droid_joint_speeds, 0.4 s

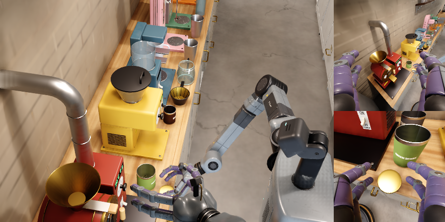R joints 70 84 -130 103 -81 -22 -112, 522 -350 54, 76 26 -59, 31 -95 -1, 92, tips 22 -56 176, 22 55 176, -22 55 176, -22 -55 176. L joints 48 59 13 127 -80 85 -91, 445 166 776, 67 -65 -35, -73 -66 -18, 151, tips 22 88 176, 22 -88 176, -22 -88 176, -22 88 176. Torso joints 880. Camera 338 811 1675, 12 -71 -69, -98 -19 2

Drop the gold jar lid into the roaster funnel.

[-0.26, -0.15, 0.20, -0.15, 0.00, -0.05, 0.06, 0.44, 0.000, 0.010, 0.000, 0.000, -0.018, 0.000, 0.000, -0.018, 0.000, 0.000, 0.018, 0.000, 0.00, 0.00, -0.01, -0.01, 0.00, -0.01, -0.01, 0.00, 0.000, 0.000, 0.000, 0.000, 0.000, 0.000, 0.000, 0.000, 0.000, 0.000, 0.000, 0.000, -0.002]
